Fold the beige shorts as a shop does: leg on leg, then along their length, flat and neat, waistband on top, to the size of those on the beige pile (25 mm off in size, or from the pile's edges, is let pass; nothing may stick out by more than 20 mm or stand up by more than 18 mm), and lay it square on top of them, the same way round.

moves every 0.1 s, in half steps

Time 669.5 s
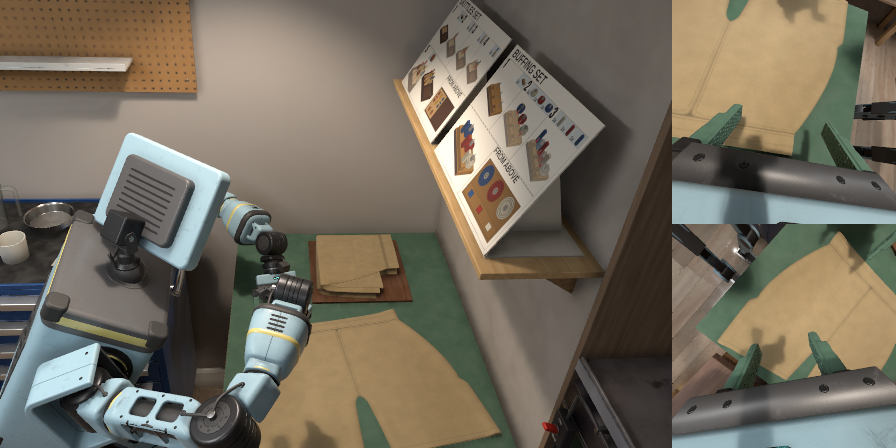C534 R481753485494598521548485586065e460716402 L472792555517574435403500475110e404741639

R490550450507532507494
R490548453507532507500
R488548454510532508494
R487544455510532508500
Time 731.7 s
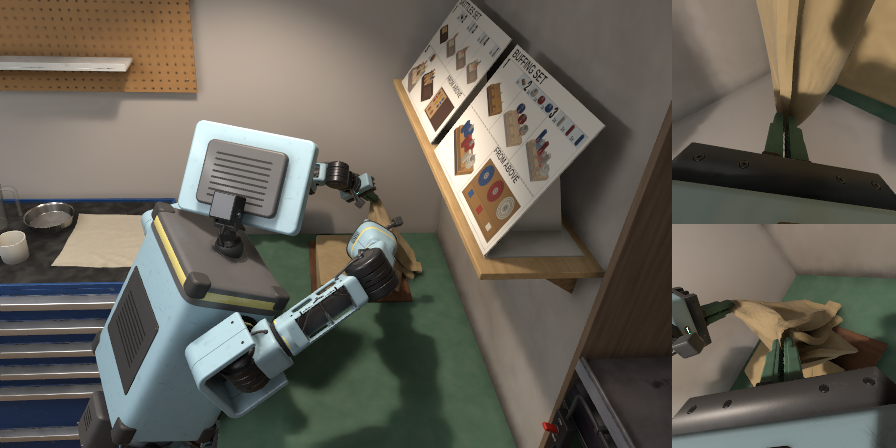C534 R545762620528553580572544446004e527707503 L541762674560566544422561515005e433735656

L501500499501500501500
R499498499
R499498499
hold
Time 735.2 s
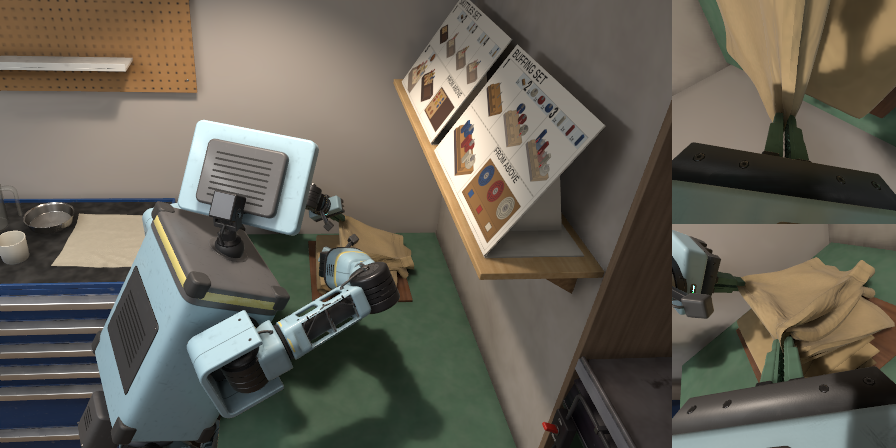C534 R517782618521551583591521464004e530719507 L514783672550571550415550514005e412740661

R489512499500496497500 L487512501
R483516496499496496500 L484516501501498501500
R482518495499496496500 L483518499
R480520496499494496500 L480520499
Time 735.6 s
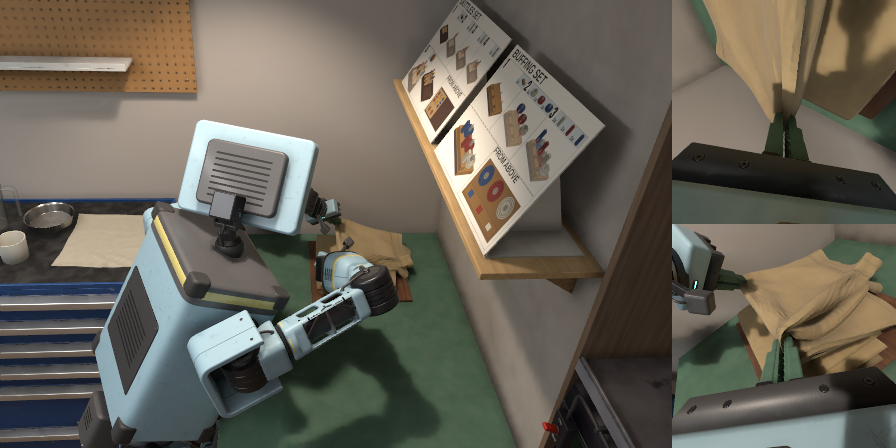C534 R514785618520551584593518467004e530722508 L511786672549571551414549514005e410741661

R479522498499494493500 L479522500500500503500
R478524496499494493500 L476522500
R476524495499494493500 L476522500500498503500
R476522495497494494500 L477522499501498501500
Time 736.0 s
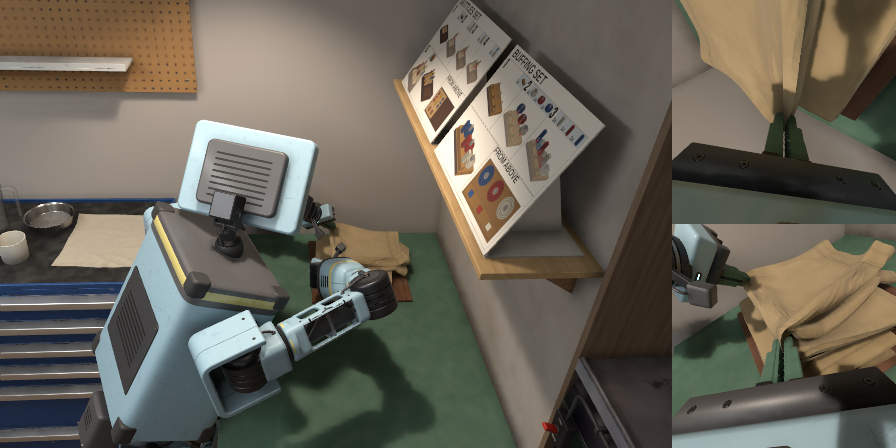C534 R509790617519550585595513471004e530727510 L506791672547572551413548513005e406742662

R478522496497494494500e494506511 L477522499
R478522496499494496500e494506511 L479522500501498501500
R478520496499494496500e495510510 L479518500
R480518496499496496500 L480516499
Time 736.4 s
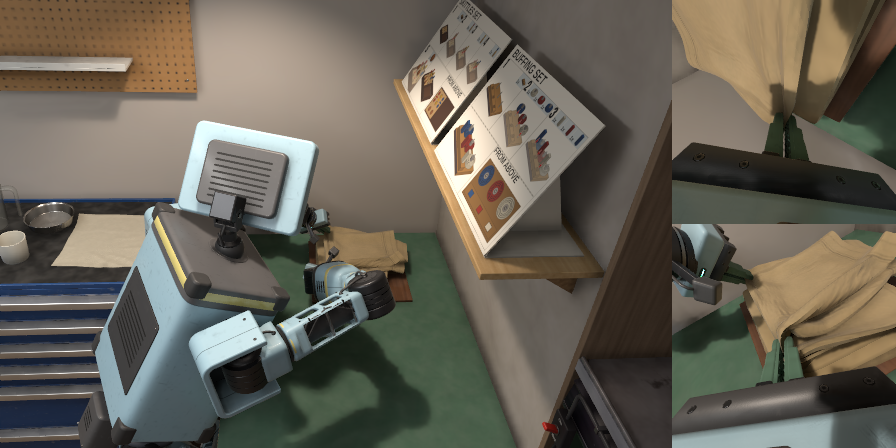C534 R504794617518549585596509474004e529729512 L501795672547572552413547513005e403744662

R482516495497496497500 L483514499501500501500
R483516496497496497500 L484516501
R485514498e501520501 L486514502501498501500
R486514496496498498500e503528500 L487510501501498501500
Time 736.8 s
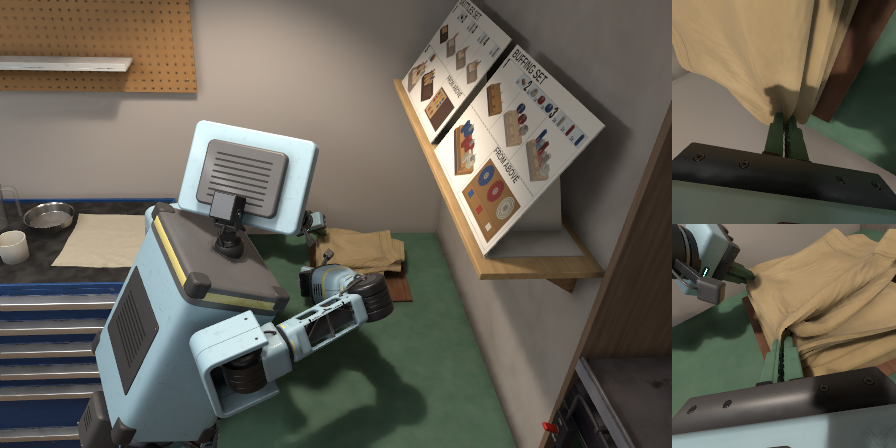C534 R502796617518549585597507476004e528732513 L498798671546572553412546513005e400745661

R487514495 L492508500
R490512495497498500500 L494506500
hold
hold
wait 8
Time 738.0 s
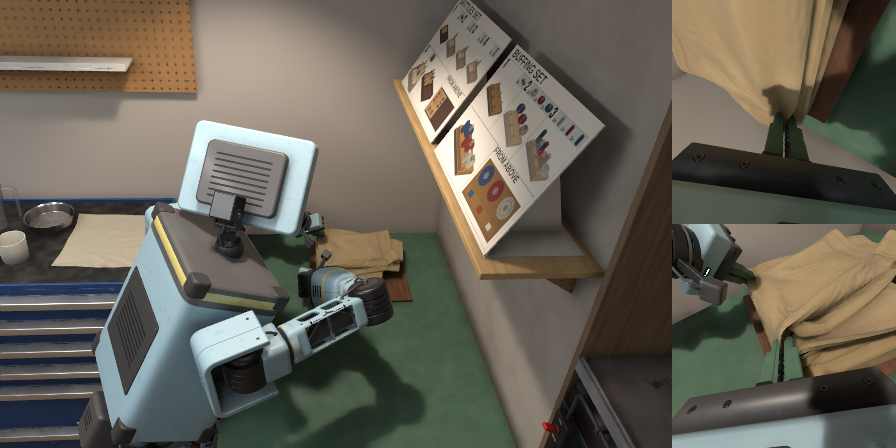C534 R501797617518549585597505476004e529735513 L497799671546572553412546513005e400745661

R497510497497498503514 L500502503500500500515
hold
R501508499
hold
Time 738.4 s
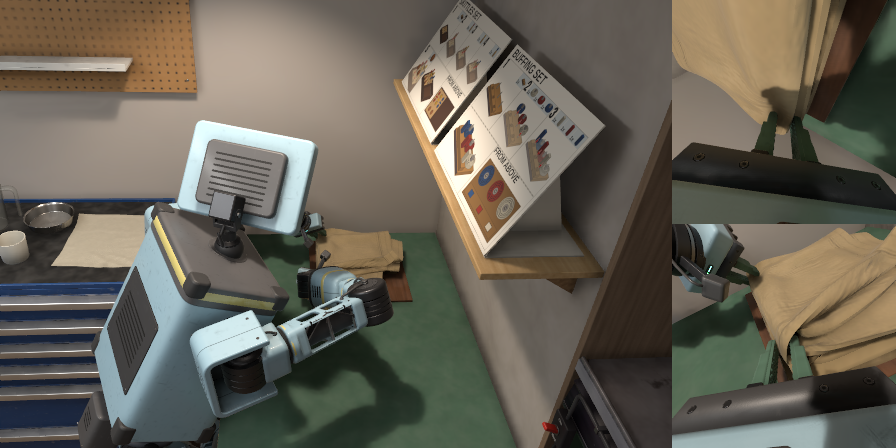C534 R500797617517549586597506478017e529735513 L497799672546572553412546513020e399745661

R504506496 L500498497
R503502489 L497494494
R501496480 L496488493
R498490474 L492484491
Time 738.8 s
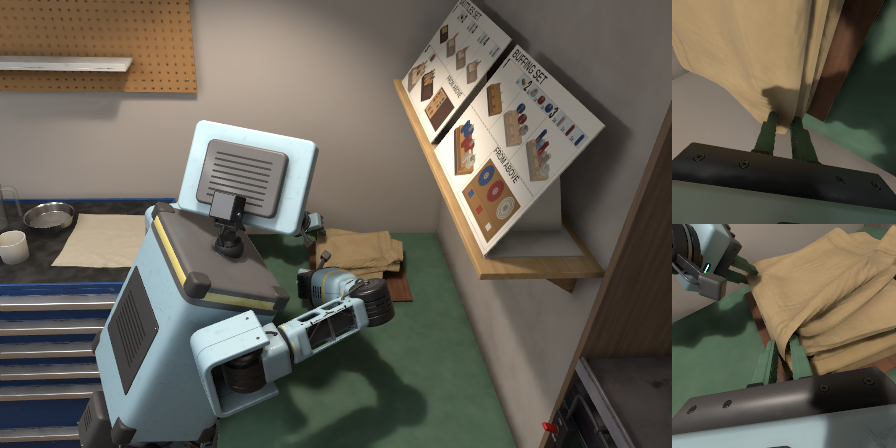C534 R500797615517549585597506477018e530734511 L496798671546572553412546513020e399744661

R497486470 L488482487
R495482467 L485480484
R494482470 L489480485501504501500
R497486479497498500500 L492484488503510506500
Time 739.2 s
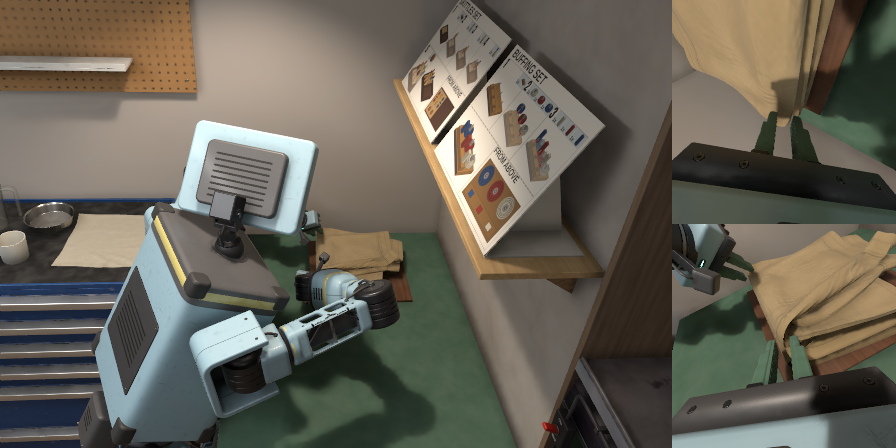C534 R499794609517550585597506477018e532731507 L494794668546572553412546514020e396743661

R499490484494498500500 L493486490504514507500
R501490486492496500500 L495484491505516506500
R502488485492496500500 L496480490504520507500
R508484485492496500500e498456486 L496476487505522509500
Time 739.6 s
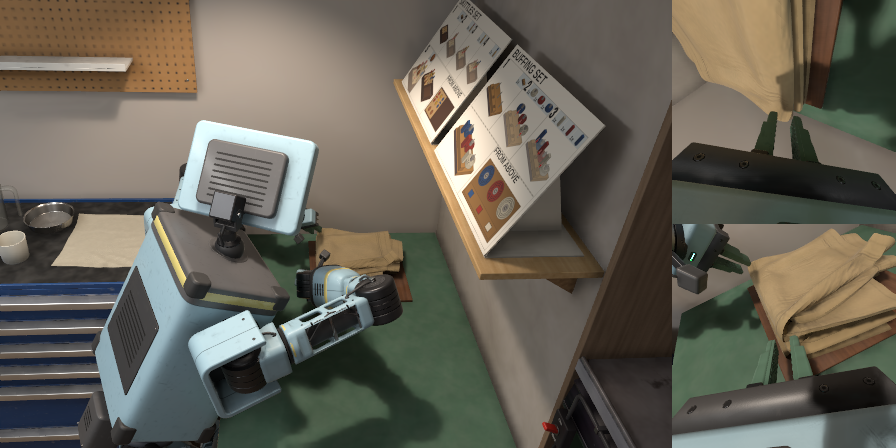C534 R499791605515554583598505479018e532726505 L493790665549573549413540527020e393742661

R512480484492496500500e498450483 L498474486505520509500
R512476484492496500500e497450481 L499470487505522509500
R516474482492496500500e495452480 L501466486507524510500
R522468485492494500500e493446477 L504460486507522510500
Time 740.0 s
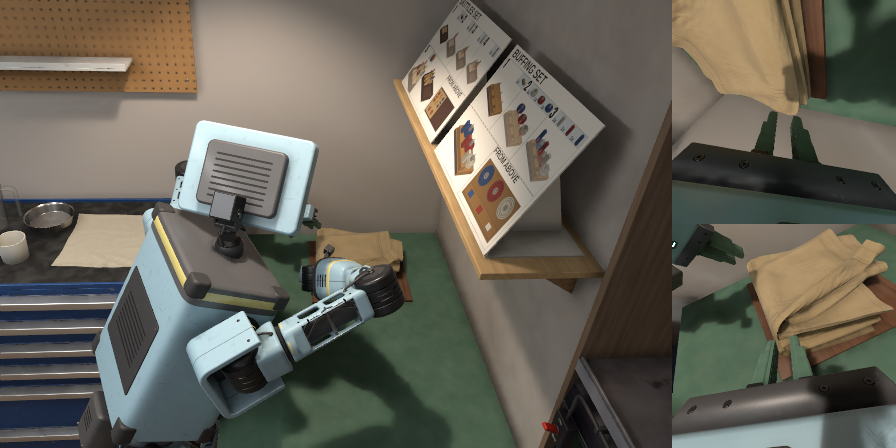C534 R501786601513559580598503482018e532715501 L492783662551574543416533543020e391740661

R525468486492494500500e488440475 L505460487507522510500
R529466487492496500500e488448475 L506458486505522509500
R532464487492496500500e490454471 L508456488505522509500
R533462489492496500500e490456471 L511454488505522509500
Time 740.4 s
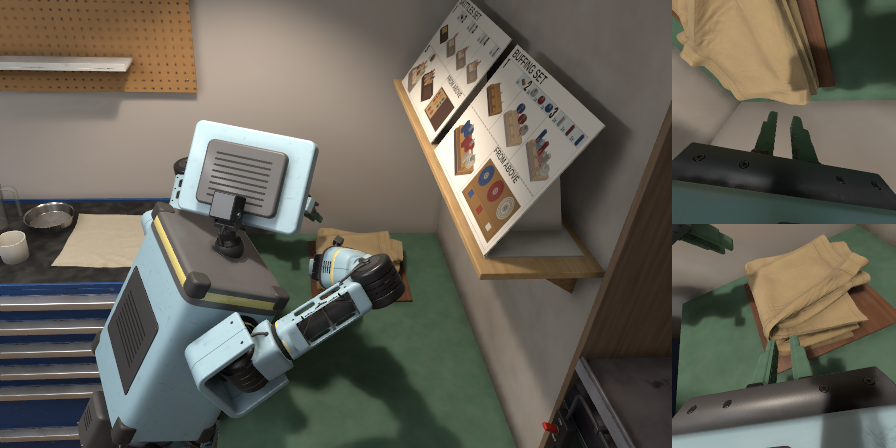C534 R507778598510564576599502486018e529704495 L494774659553576537423525558020e392737661

R536462489493496498500e489458473 L511454488505520509500
R534462490494496500500e484458477 L511452488507518507500
R534464490494496500500e481460479 L510456491505518509500
R534462493494496500500e481464482 L510458491504516507500
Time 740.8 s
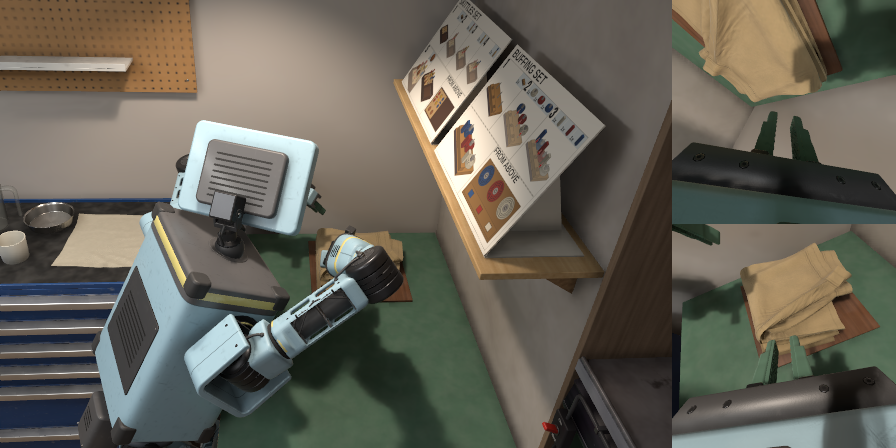C534 R515770596508568573599500489018e526695490 L496764657553578532431518570020e395734661

R526472496e488476487 L509468492504512504500
R511486498497498500500e495490494 L503486497
Re500498500 L501496501500502500500
hold
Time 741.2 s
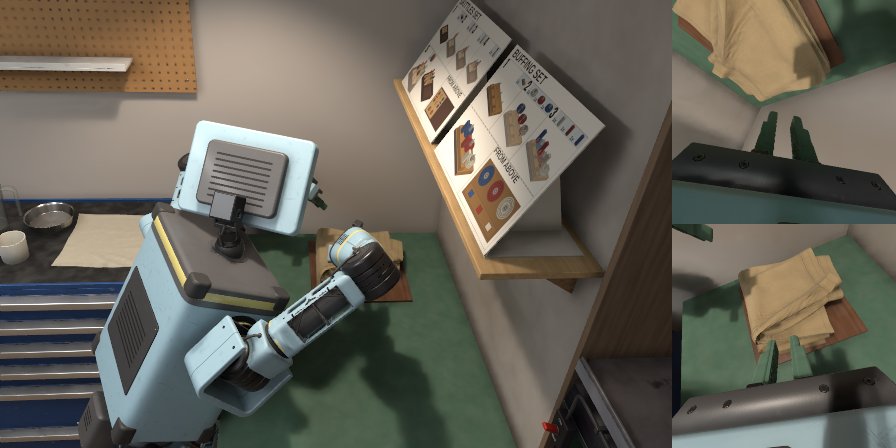C534 R518766595506570572600500491018e525692488 L497759656554579530435516574020e396732661

hold
R506504503501504504500 L510504496493492498500
R511504503503508506500e514520495 L520504492489484497500
R515504505502510509500e520526492 L526504493487480495500
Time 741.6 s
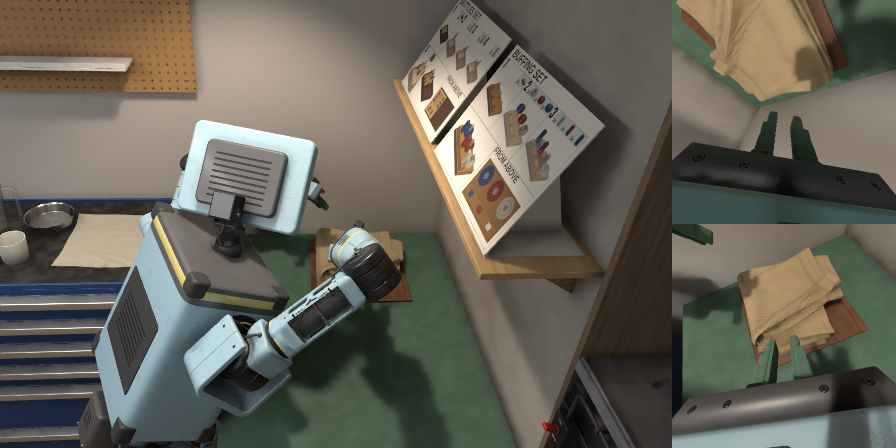C534 R519767595507569572599502488018e526694488 L499760655553579530431520570020e399732661

R515502505502510509500e519526494 L526504493486478494500
R517500506502512509500e517524495 L526504493483478494500
R517502506504512510500e517526495 L527504494483478494500
R517502506504512510500e516526497 L529504496483476494500
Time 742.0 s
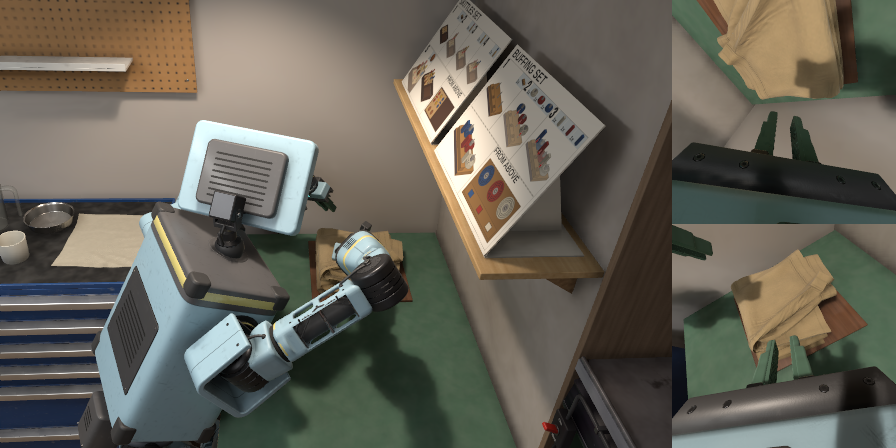C534 R523767597508568573597510480018e530699486 L505760654552580530422530554020e406731661

R518504508502512511500e516528497 L529508496483476494500e531494499
R520504507502512511500 L530508497483476494500
R520504507504514510500 L531506499480476493500
R521504508505514512500 L533508497480474493500
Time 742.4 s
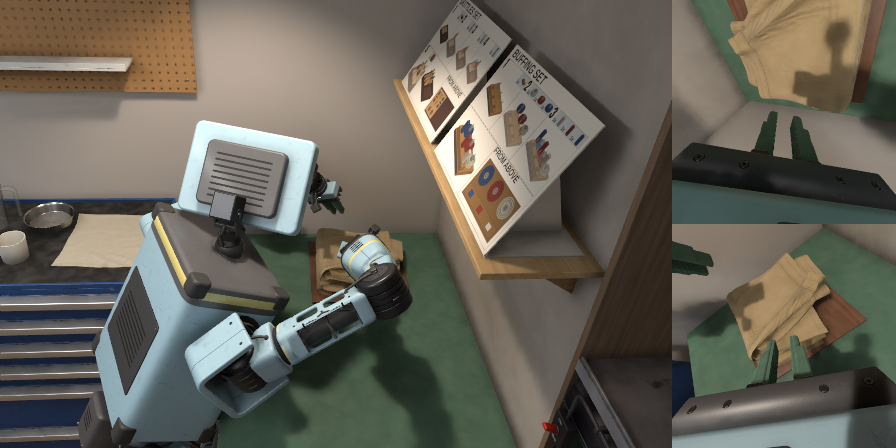C534 R527768598510567573594518471018e533704486 L512762653550582528415540534020e413731661

R522504510504514513500 L533510497480474493500
R522504510504516513500 L533510500480472493500
R521506511504516513500 L532508503480472493500
R521508511504516513500 L534510502479472492500
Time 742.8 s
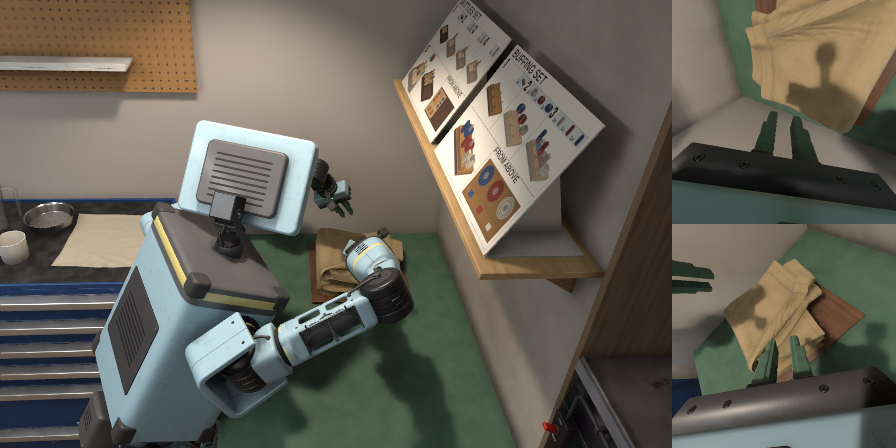C534 R532769600512566574588528461018e534708487 L519764653548584526412547509020e421732659

R524506511504516513532 L535512503481472491535
R524508511504516513500 L535512506481472491500
R525506513505516514500e502512509 L535512506479470492500e530500492
R522508512505516514500 L535512506478470493500
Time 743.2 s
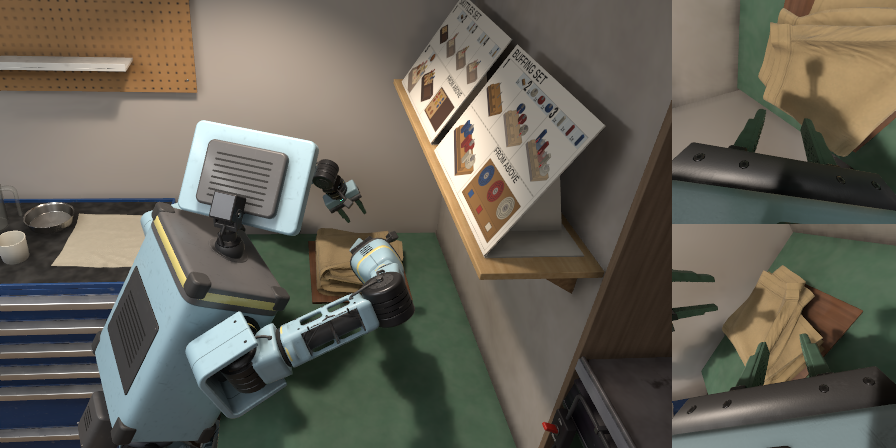C534 R536770602514565574580537453043e535711488 L526767654548584524416552486049e427733658

R522508512505518514500 L534512507479470492500
R523510514504518513500 L534514507479472492500
R523508514504516513500 L532514509479472492500
R523508514505516514500 L533516510479470492500
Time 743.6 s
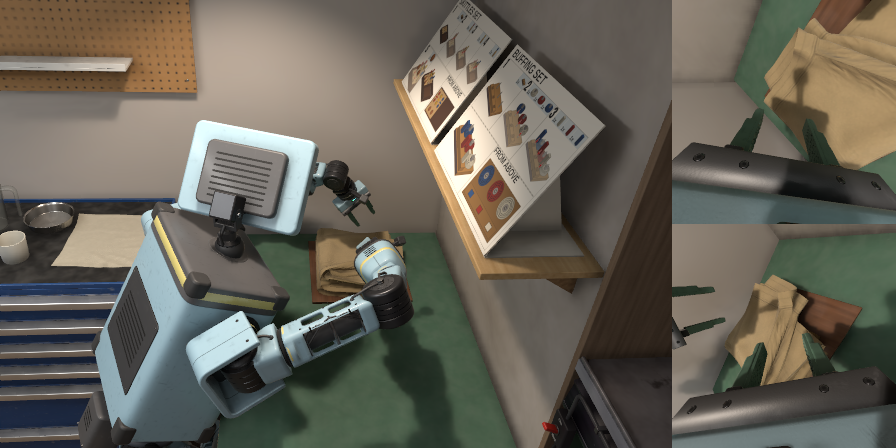C534 R542772606517564575567548444050e536715490 L534770656547586521426551456055e434735656

R522510512503516516500 L533514510479470492500
R522510512502516514500 L531516510479470492500
R522510515504516513500 L531516510479472492500
R522510515506518513500e498512515 L529516511479472492500
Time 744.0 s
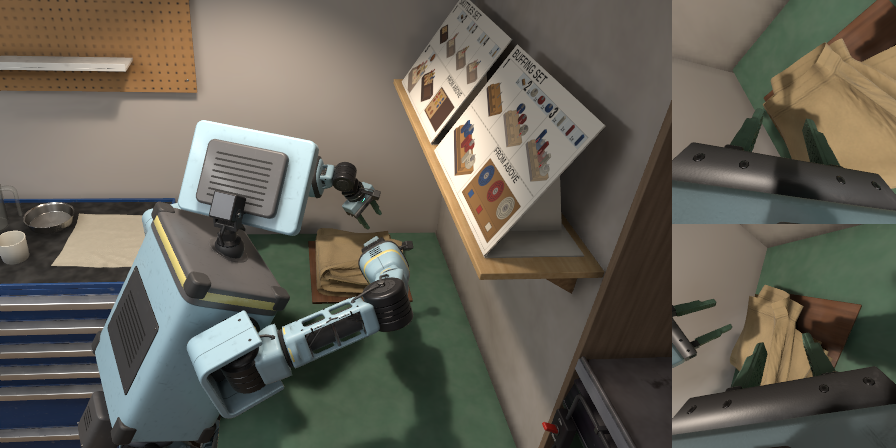C534 R547775609518564574554557438050e536719493 L541774658548586518442546433055e440737653

R521510514504516513500 L529514511480472493500
R521510514504514513500 L528514510482472492500
R521512514504516513500 L526516511482474492500e520504490
R519510512504516510500 L525516513480474493500
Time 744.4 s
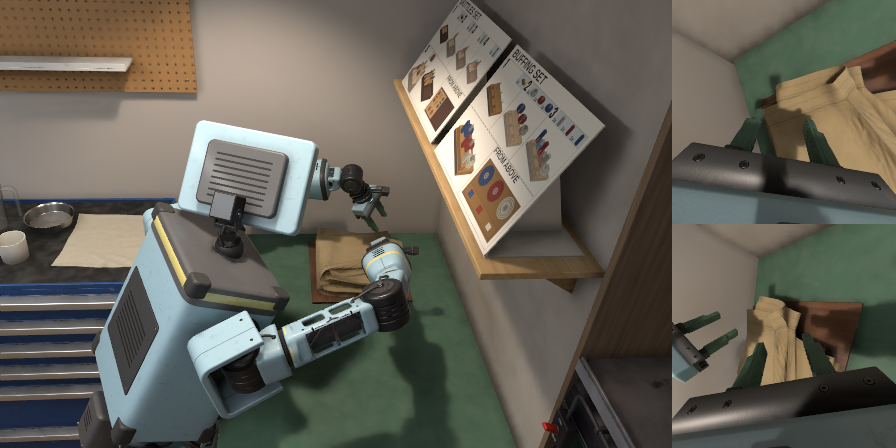C534 R552777612521564574540563434050e536722496 L547777660549586515460537416055e445739651

R518510514504514510500 L525514513482474492500
R516510515502512511500 L522516510483476494500
R516510512502512511500 L522514510483476494500
R515510511504512510500 L522514510483476494500
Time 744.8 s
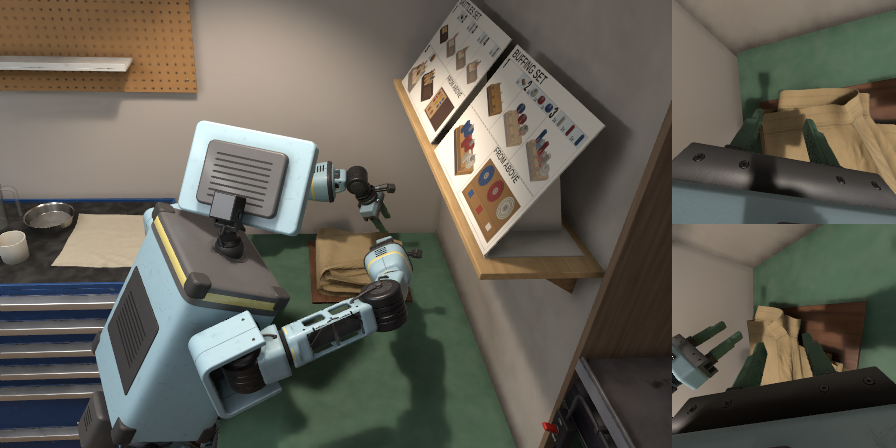C534 R555779614523564573528568432050e535726499 L552780663550586513479527406055e449741648

R515510511504512510500 L521516511483478494500
R514510512502512509500 L519514509485478495500
R514510512502512509500 L517512509486480494500
R512508511504510507500 L515512508490488495500
